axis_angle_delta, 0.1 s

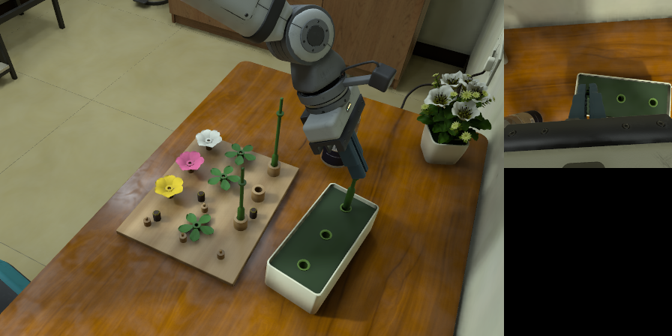R 676 513 150, 52 11 -85, 20 -98 0, 4. Camera 803 25 631, -38 58 -72, 81 58 4

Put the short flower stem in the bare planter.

position: 0.0 0.0 -1.2; gripper: 0.0
